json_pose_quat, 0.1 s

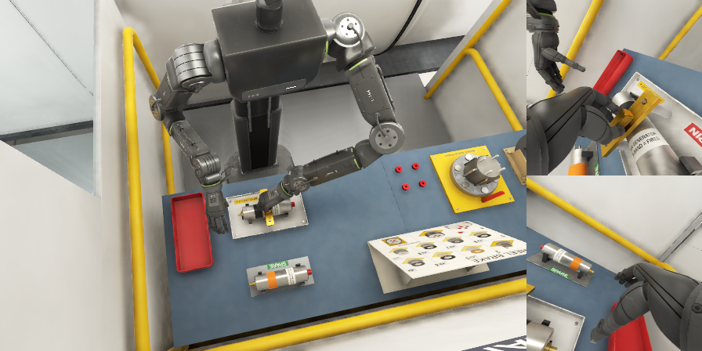R 396 -234 177, 28 15 -95, 94 -23 24, 81, tips 13 -10 103, 18 89 104, 3 90 105, -11 90 102, -24 88 86. L 368 -81 94, 21 -11 -97, 8 99 -9, 9, tips 13 -29 104, 22 -51 105, 4 -51 105, -9 -34 53, -18 -33 48. Base. Camera 665 -182 1197, -35 10 -93, 26 97 1
{"right": {"position": [0.396, -0.234, 0.177], "rotation": [0.032, 0.768, 0.620, 0.157], "gripper": 0.081, "thumb": [0.013, -0.010, 0.103], "index": [0.018, 0.089, 0.104], "middle": [0.003, 0.090, 0.105], "ring": [-0.011, 0.090, 0.102], "little": [-0.024, 0.088, 0.086]}, "left": {"position": [0.368, -0.081, 0.094], "rotation": [0.108, 0.037, 0.992, -0.051], "gripper": 0.009, "thumb": [0.013, -0.029, 0.104], "index": [0.022, -0.051, 0.105], "middle": [0.004, -0.051, 0.105], "ring": [-0.009, -0.034, 0.053], "little": [-0.018, -0.033, 0.048]}, "base": [0.000, 0.000, 0.000]}

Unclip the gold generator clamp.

{"right": {"position": [0.396, -0.234, 0.178]}, "left": {"position": [0.368, -0.081, 0.098], "gripper": 0.000, "thumb": [0.020, -0.068, 0.078], "index": [0.016, -0.028, 0.093], "middle": [0.004, -0.030, 0.092], "ring": [-0.009, -0.034, 0.051], "little": [-0.017, -0.033, 0.046]}}
